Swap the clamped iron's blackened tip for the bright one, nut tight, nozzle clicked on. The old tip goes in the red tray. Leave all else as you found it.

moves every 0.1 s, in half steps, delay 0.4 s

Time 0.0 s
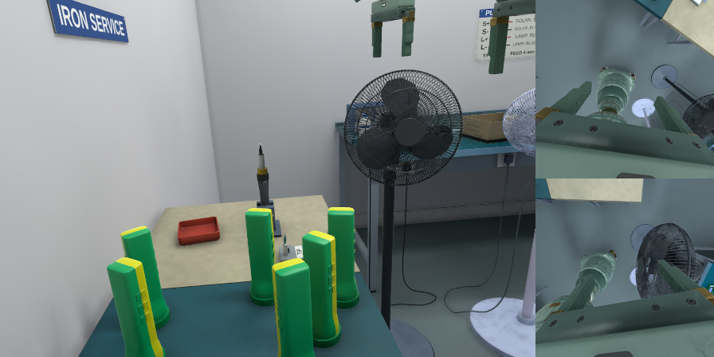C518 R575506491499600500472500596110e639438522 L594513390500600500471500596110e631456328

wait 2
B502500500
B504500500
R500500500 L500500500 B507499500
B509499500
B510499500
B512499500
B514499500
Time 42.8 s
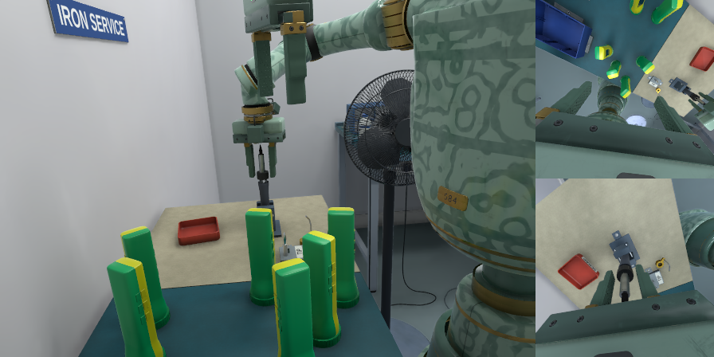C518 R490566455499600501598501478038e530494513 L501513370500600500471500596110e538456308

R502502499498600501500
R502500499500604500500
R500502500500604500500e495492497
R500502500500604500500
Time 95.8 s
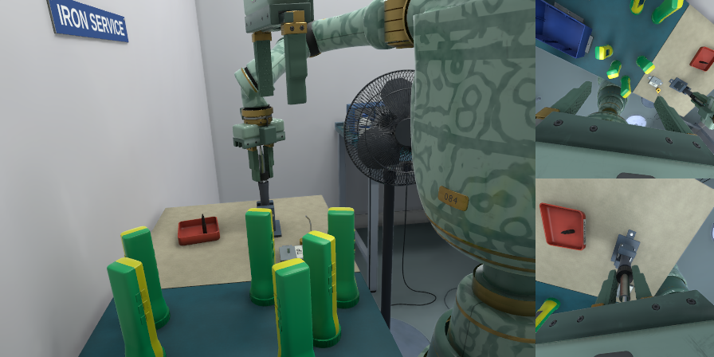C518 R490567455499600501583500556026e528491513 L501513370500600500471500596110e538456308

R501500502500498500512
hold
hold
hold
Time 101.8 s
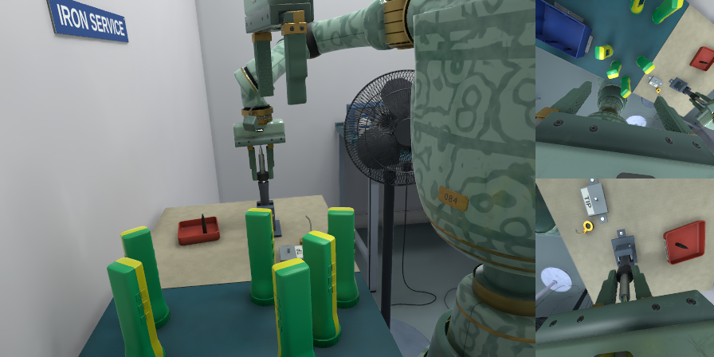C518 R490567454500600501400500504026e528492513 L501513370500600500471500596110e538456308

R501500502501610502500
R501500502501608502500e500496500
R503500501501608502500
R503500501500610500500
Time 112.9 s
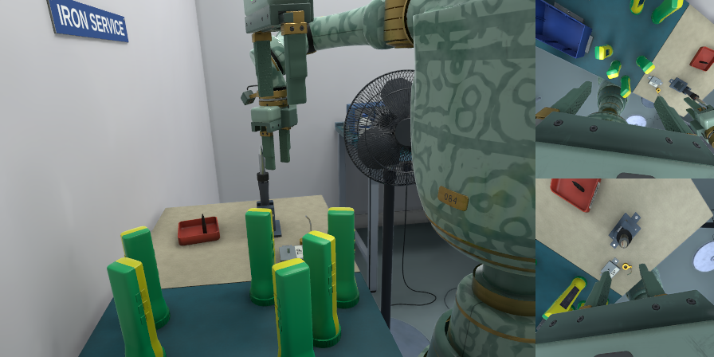C518 R500559444498600501550500586050e526489511 L501513370500600500471500596110e538456308

R521548479500466500500
R513534488500484500500
R506516494
R502502499
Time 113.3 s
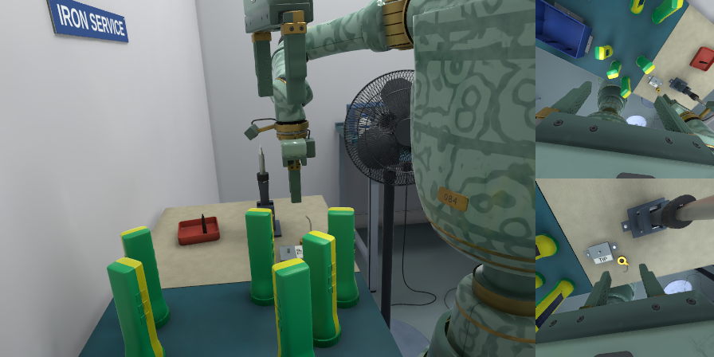C518 R508575436499600501497499600050e518496504 L501513370500600500471500596110e538456308

R501498502500500500500
hold
hold
hold
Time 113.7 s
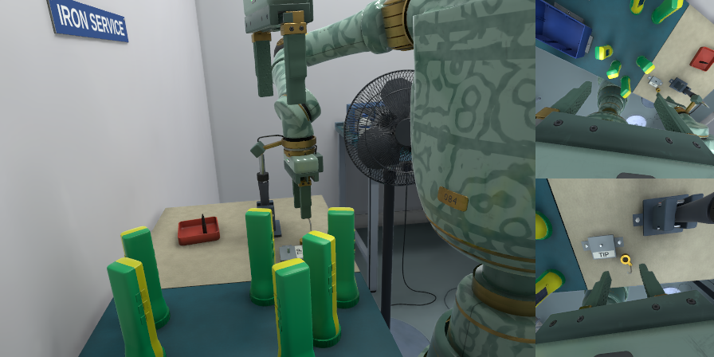C518 R510581433499600501485499599050e515500500 L501513370500600500471500596110e538456308

hold
R500518500
R501540502
R501552502
R500556500498500501490
R502554499
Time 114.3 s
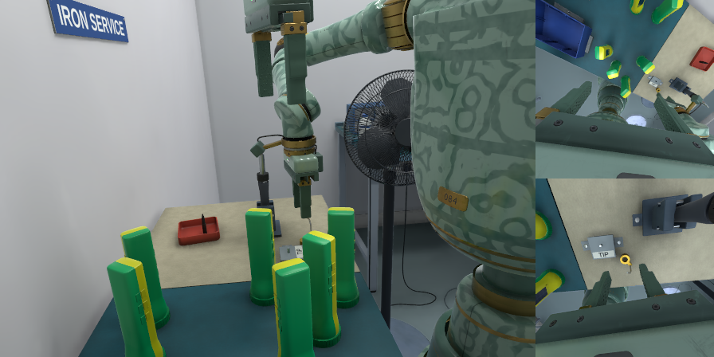C518 R510581433499600501485499599050e515500501 L501513370500600500471500596110e538456308

R503546501
R500534500
R500522500
R500518500
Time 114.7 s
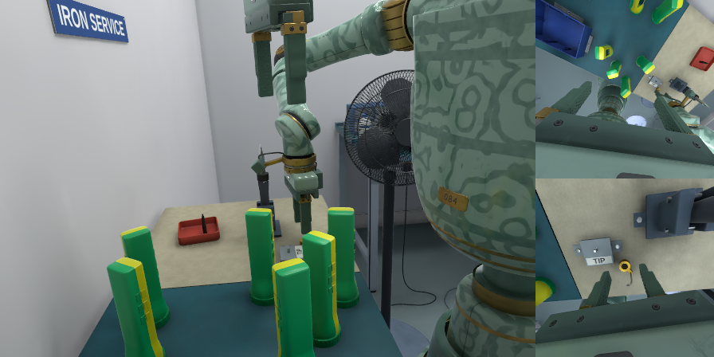C518 R510592433499600500485500599040e515506499 L501513370500600500471500596110e538456308

R500518500502500499461
hold
hold
hold
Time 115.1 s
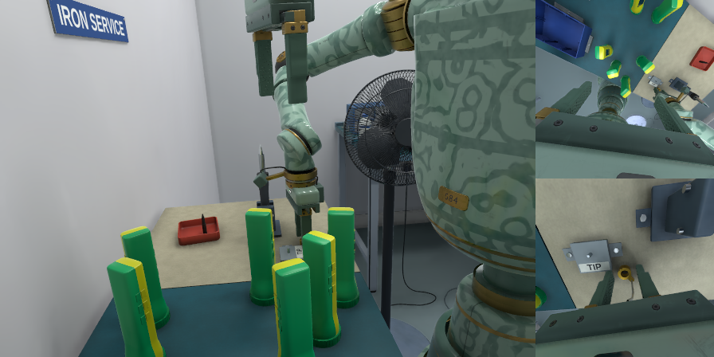C518 R510598433499600499485500599039e515509498 L501513370499600500471500596110e538456308

hold
hold
R499518511
hold
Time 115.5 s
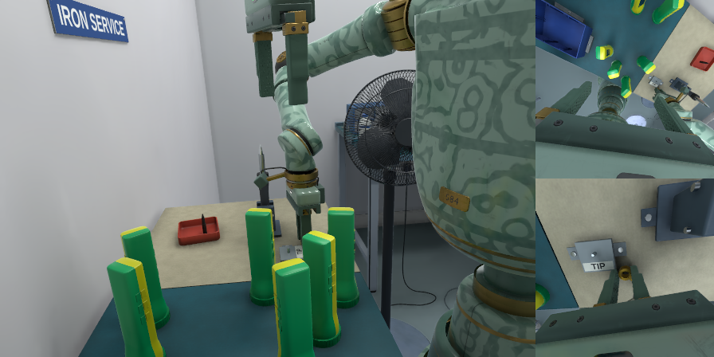C518 R510598432498600498485501599022e515509497 L501513369500600500471500596110e538456308

hold
R499510511506502498512
R499502511
R503496501
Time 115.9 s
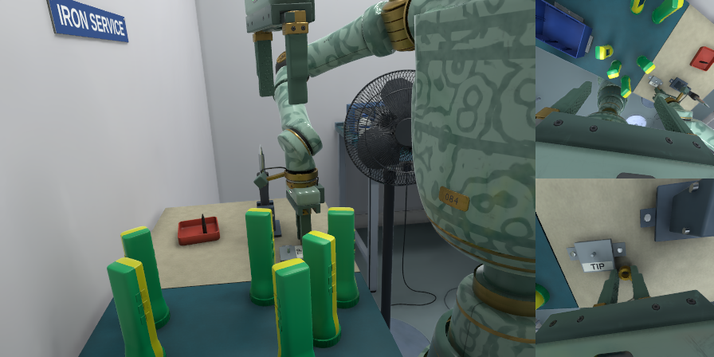C518 R510598432498600498485502599022e515509498 L501513370500600500471500596110e538456308

R502492499504498499500e492490494
R501490497502492499500
R503494497502488499500
R505496496500486500500
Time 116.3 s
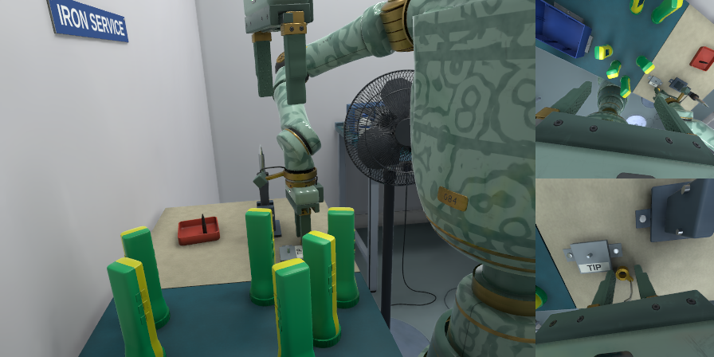C518 R510598433499600499486501599034e515509498 L501513370500600500471500596110e538456308

R505496496500486500500
R503498497500490500500
hold
hold
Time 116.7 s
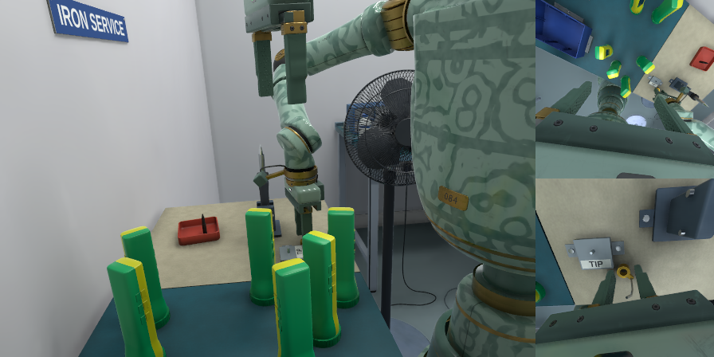C518 R510597433499600500479499598034e514508497 L501513370500600500471500596110e538456308

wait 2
R502506499501500502497
R502514499501500502497
R501518502500500500500
R501516502
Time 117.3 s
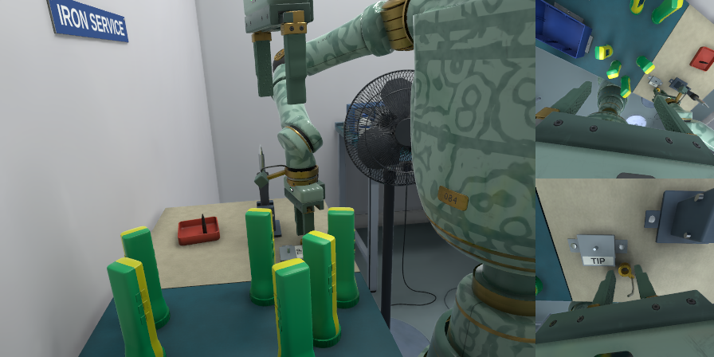C518 R511596432499600500473500596034e514508496 L501513370500600500471500596110e538456308

R500510500
hold
hold
R500498500500500500469
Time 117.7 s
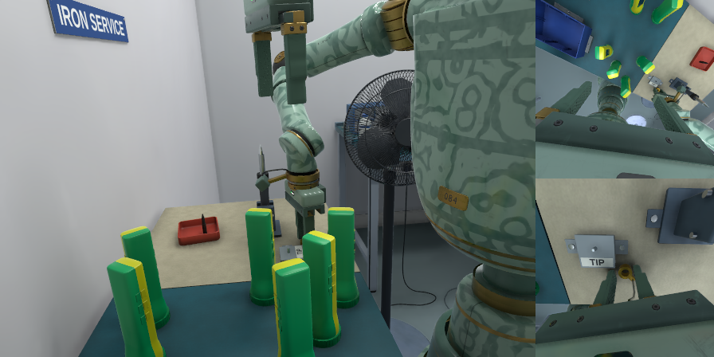C518 R511599432499600500473499596031e513509496 L501513370500600500471500596110e538456308

hold
hold
hold
hold
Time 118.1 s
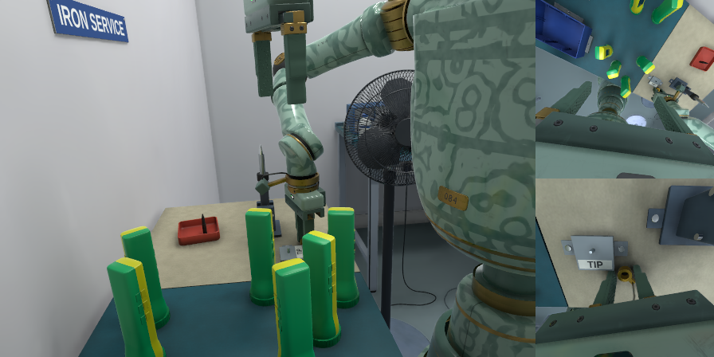C518 R511600432499600500473499596031e513510495 L501513370500600500471500596110e538456308

hold
R502480499
R502458499500496500500
R501438502500484500500
R499420503500474500500
R497410505502466499500
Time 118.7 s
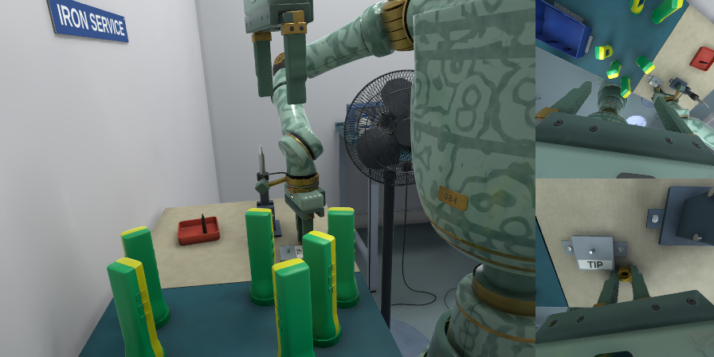C518 R511600432499600500473499596022e513510495 L501513370500600500471500596110e538456308

R494406506502462499500
R491404511502458499500
R488404514500456500500
R480408523500462500500
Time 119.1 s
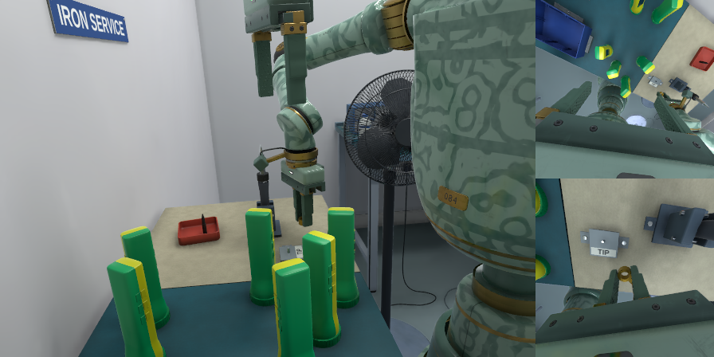C518 R511587433499600500463500593022e515503499 L501513370500600500471500596110e538456308

R472412530502470499500
R462424539502472499500
R453436551502468499500
R445448559500464500500
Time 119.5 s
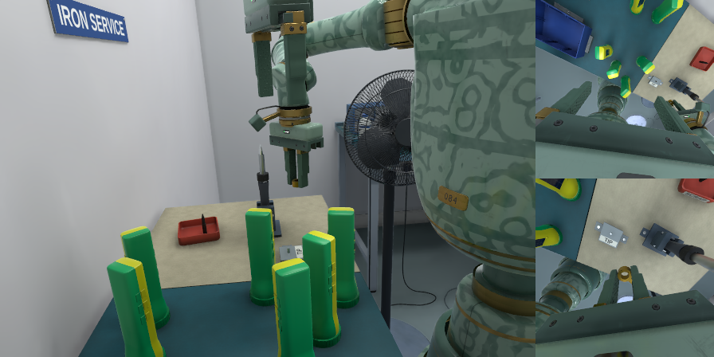C518 R509566435498600500436499577022e518493505 L501513370500600500471500596110e538456308

R445460559500462500500
R456480547502470499500
R470494532503484501500
R484500516501494502500
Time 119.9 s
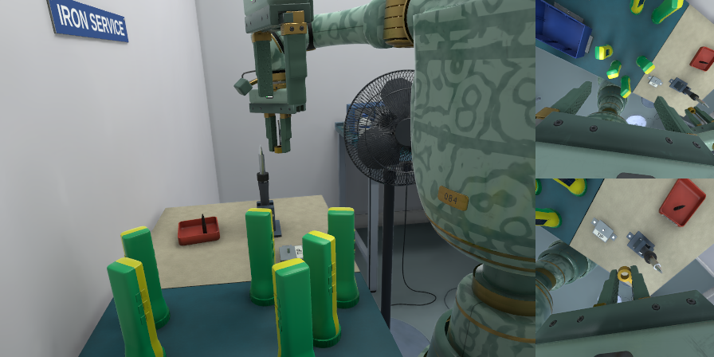C518 R499547445499600500418499557022e526487511 L501513370500600500471500596110e538456308

hold
hold
R502500499
hold
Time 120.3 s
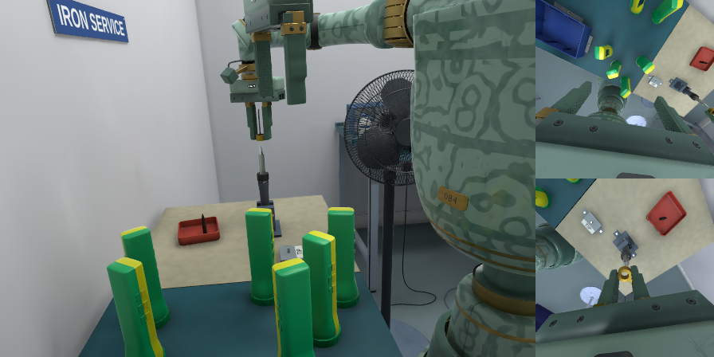C518 R491544455499600500409499541022e531487515 L501513370500600500471500596110e538456308

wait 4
R500508500
R502518499
R502524499
R502526499
R502524499
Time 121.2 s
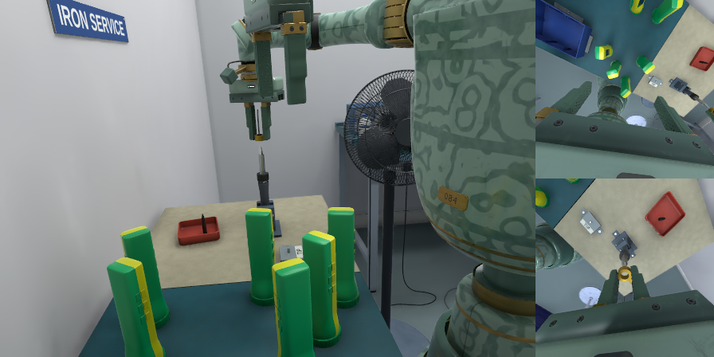C518 R490544455499600500409499541022e532487515 L501513370500600500471500596110e538456308

R500518500
R500514500
R502510499
hold
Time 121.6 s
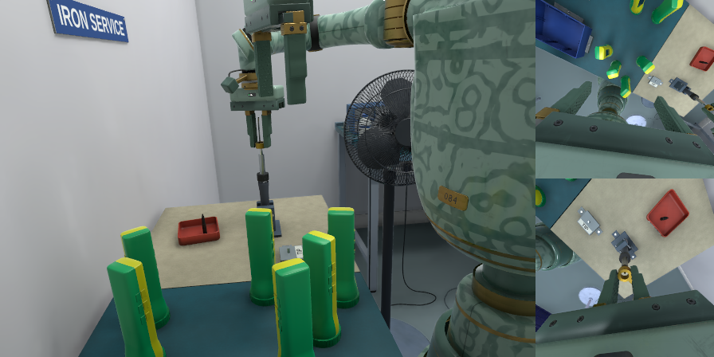C518 R491549455499600500409499541022e531488515 L501513370500600500471500596110e538456308

R501502502
hold
hold
R502514499
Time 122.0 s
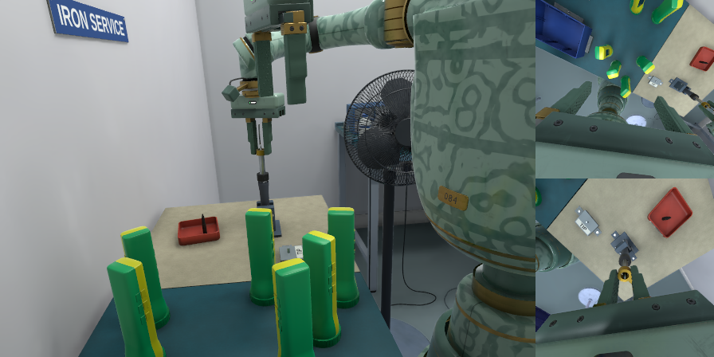C518 R490552455499600500409499541022e531489515 L501513370500600500471500596110e538456308

R502526499
R501532502
R503530501
R503524501
R503516501
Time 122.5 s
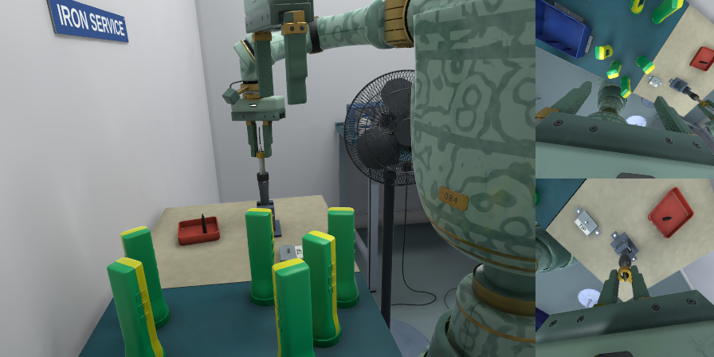C518 R490555455498600500409499541022e531489515 L501513370500600500471500596110e538456308

R503508501
R503504501502500499510
R503504501502500499508
R500498500500500500500
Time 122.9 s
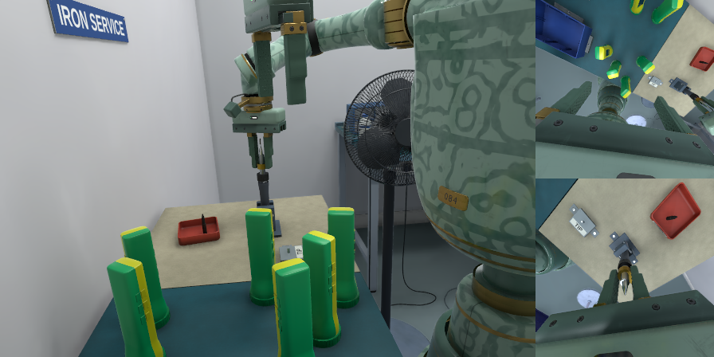C518 R490561455499600500409499541022e530491514 L501513370500600500471500596110e538456308

R499484498
R500472500
R500478500
hold
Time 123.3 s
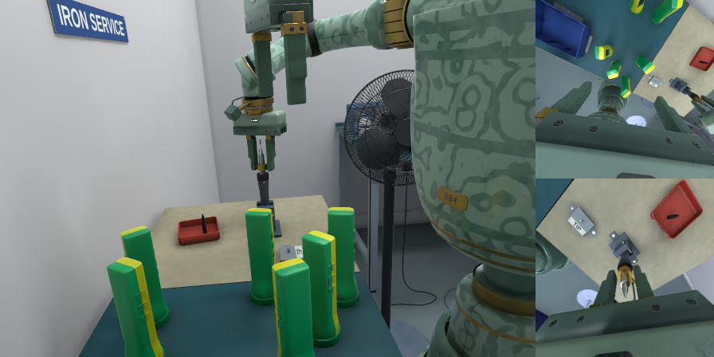C518 R491562455499600501409499541030e530491514 L501513370500600500471500596110e538456308

hold
R502500499500500500485
hold
hold
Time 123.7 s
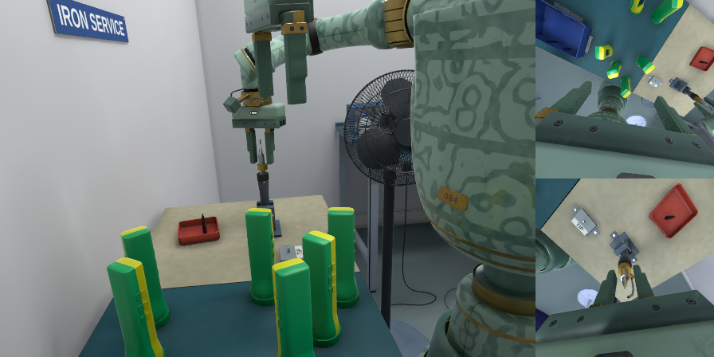C518 R490558455499600501409499541030e531490514 L501513370500600500471500596110e538456308

hold
R500500500
R500506500
R500514500
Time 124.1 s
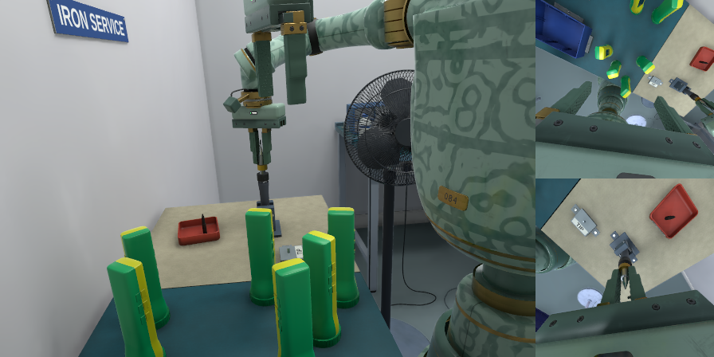C518 R491558455499600501409499541015e530490514 L501513370500600500471500596110e538456308

R502516499
R503520501
R503524501
R503526501
hold
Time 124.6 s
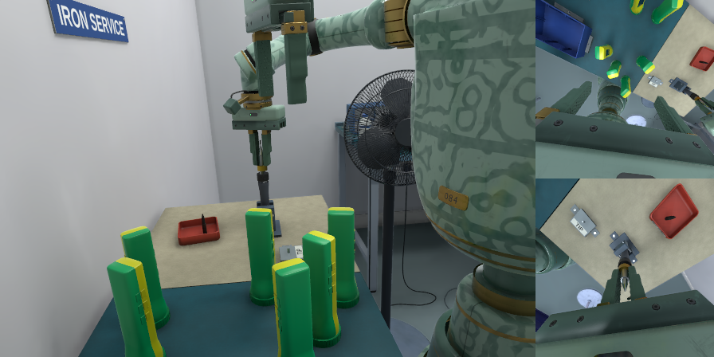C518 R490559455498600501409498541015e530490514 L501513370500600500471500596110e538456308

hold
R503530501e495502497
R503534501e492498496
R503532501e495502497
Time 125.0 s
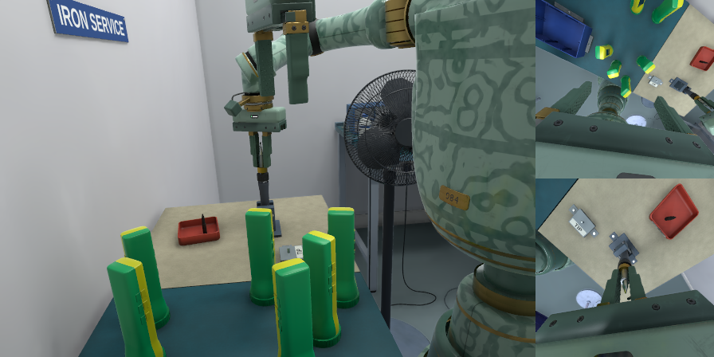C518 R490560455497600501409497541015e530491514 L501513370499600500471500596110e538456308

hold
hold
R503520501
R503512501
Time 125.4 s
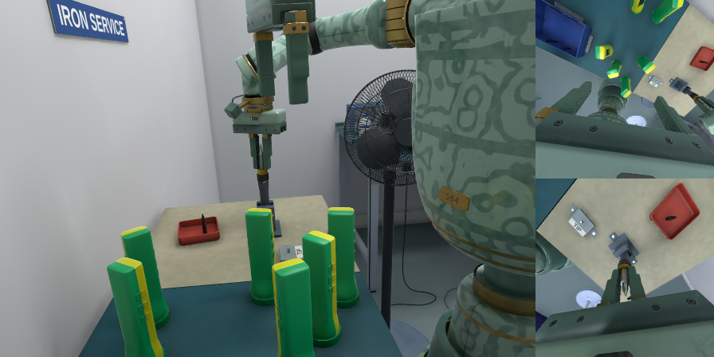C518 R490561455498600501409497541015e530490514 L501513370499600500471500596110e538456308

R502504499
R502496499
hold
R502496499500500500515
hold
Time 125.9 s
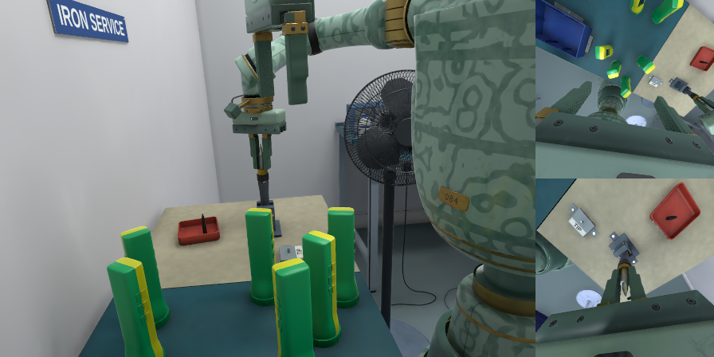C518 R490561455498600501409498541015e530490514 L501513370500600500471500596110e538456308

hold
hold
hold
R502508499
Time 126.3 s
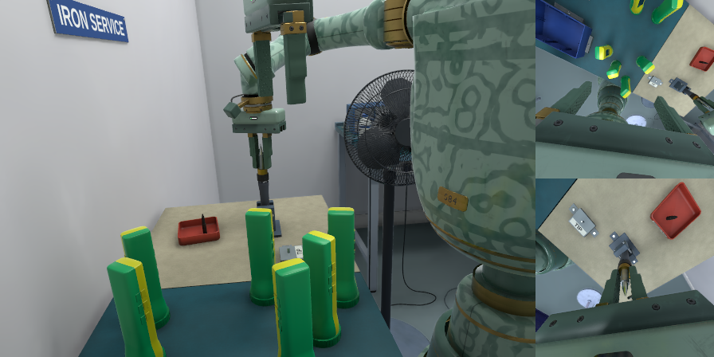C518 R490560454499600501409499541031e530490514 L501513370500600500471500596110e538456308

R502516499
R500512500
hold
hold
R502498499500500500470
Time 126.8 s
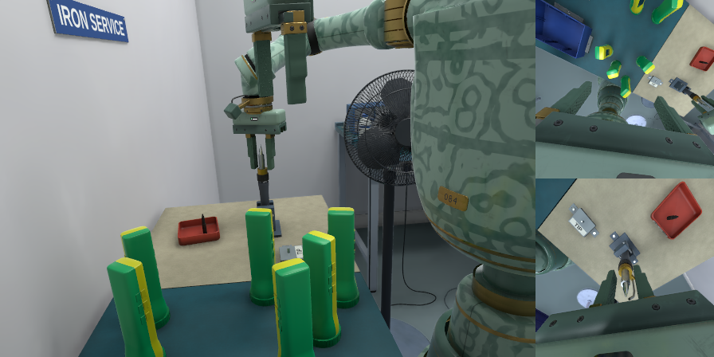C518 R491561454499600501409499541030e530490514 L501513370500600500471500596110e538456308

hold
R502500499
hold
hold
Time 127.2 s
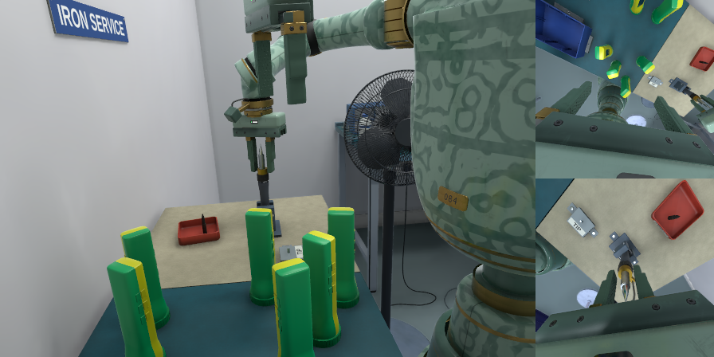C518 R490563454499600501409499541030e529490513 L501513370500600500471500596110e538456308

hold
R502498499
R502496499
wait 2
R502498499500500500528
R502496499
R502478499
R500456500500500500540
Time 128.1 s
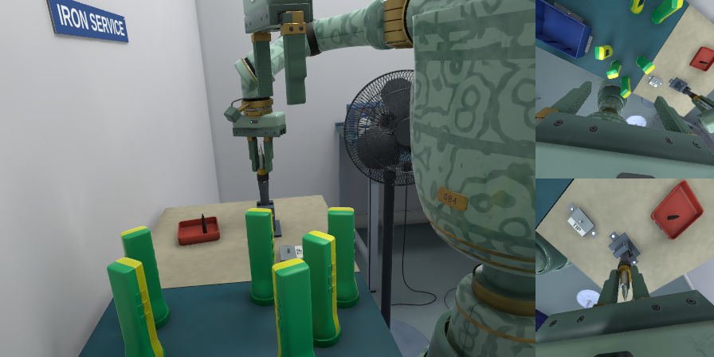C518 R490562455499600501409499541022e529490513 L501513370500600500471500596110e538456308

R500432500500500500540
R500414500500500500530
R503408501
R502412499
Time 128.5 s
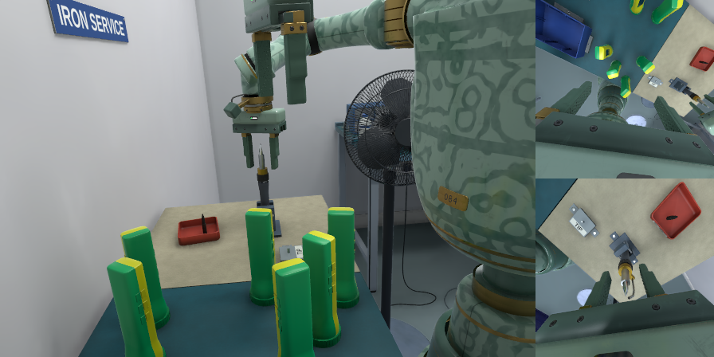C518 R490559454499600501409498541064e530490514 L501513370500600500471500596110e538456308

R500428500
R500448500
R500472500
hold
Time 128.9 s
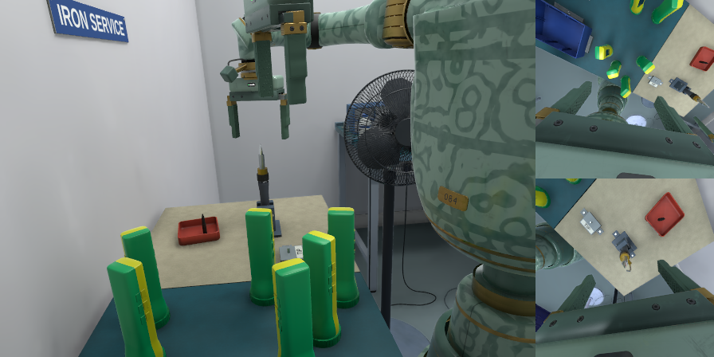C518 R491541454498600500409498541110e532487515 L501513370500600500471500596110e538456308

hold
hold
hold
hold
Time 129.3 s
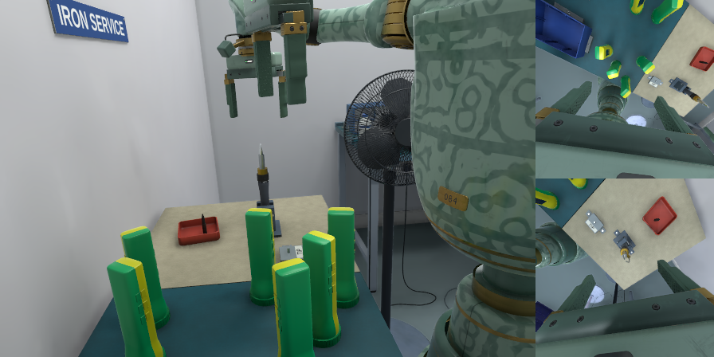C518 R491531454499600500409499541110e531484514 L501513370500600500471500596110e538456308

hold
hold
hold
hold
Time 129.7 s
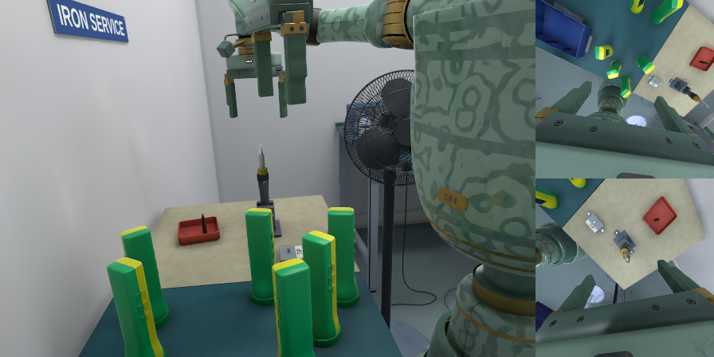C518 R490531454499600500409499541110e531484514 L501513370500600500471500596110e538456308

hold
hold
hold
hold
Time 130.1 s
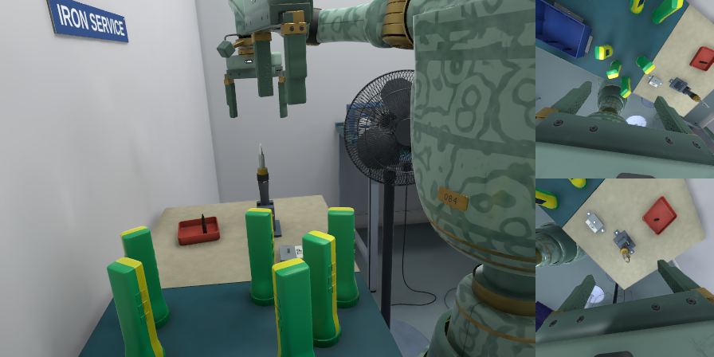C518 R490531454499600500409499541110e531484514 L501513370500600500471500596110e538456308

done
